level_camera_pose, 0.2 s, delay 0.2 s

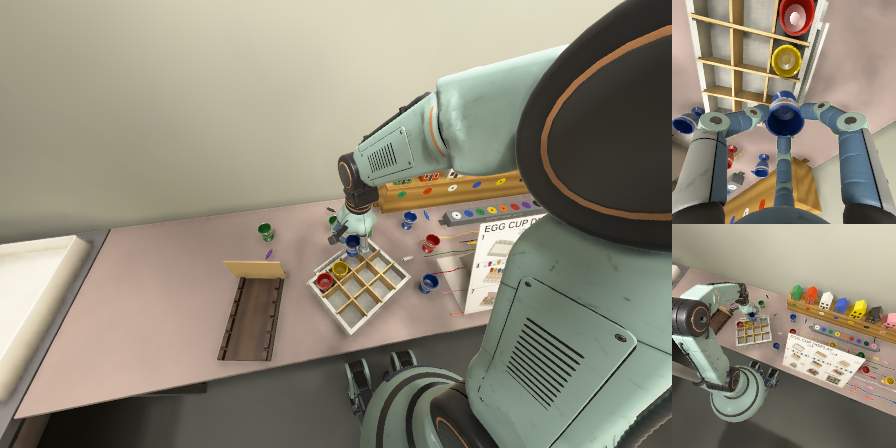R 50 529 335, 0 100 0, -38 0 93, 39, tips 0 -27 146, 25 14 146, -23 14 146. Base. Camera 685, 0 80 60, 100 0 0
R512632334500600500462500593039t500500500i500500500m500500500 B500500500

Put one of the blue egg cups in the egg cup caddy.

R514636333500600500462500593024t500515494i481490492m520488491
